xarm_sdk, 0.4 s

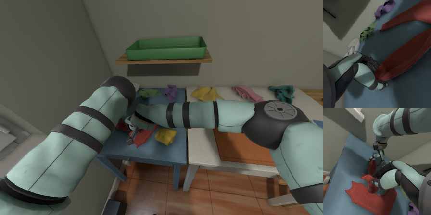R 453 266 847, 5 9 -99, 42 90 10, 0, tips 14 38 103, 19 48 105, 4 45 104. L 527 447 752, 0 0 -100, -100 0 0, 41, tips 13 -12 105, 18 -68 105, 4 -64 105. Base. Head 17 29. Camera 218 28 1257, 68 26 -68, 29 -96 -8
right.set_servo_cartesian([452.7, 266.1, 847.0, 174.0, 0.2, 154.7])
right.set_gripper_position(0)
right.move_thumb(14.1, 38.2, 102.7)
right.move_index(19.5, 47.8, 104.8)
right.move_middle(3.9, 45.2, 104.2)
left.set_servo_cartesian([527.3, 447.4, 752.1, -179.9, -0.1, -89.9])
left.set_gripper_position(437)
left.move_thumb(12.5, -12.1, 104.6)
left.move_index(18.0, -67.8, 105.5)
left.move_middle(3.6, -64.4, 105.1)
base.move(0.0, 0.0, 0.0)
head.move(17.2, 28.6)

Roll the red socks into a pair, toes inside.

right.set_servo_cartesian([453.2, 266.5, 846.7, 174.0, 0.2, 154.7])
right.move_thumb(16.9, 63.1, 88.4)
right.move_index(16.4, 29.3, 95.8)
right.move_middle(4.1, 37.3, 100.2)
left.set_servo_cartesian([526.9, 447.5, 749.1, -180.1, -0.1, -90.0])
left.set_gripper_position(0)
left.move_thumb(15.5, -46.3, 93.5)
left.move_index(16.9, -45.0, 100.4)
left.move_middle(3.6, -52.4, 102.0)
base.move(-0.1, -0.2, 0.0)
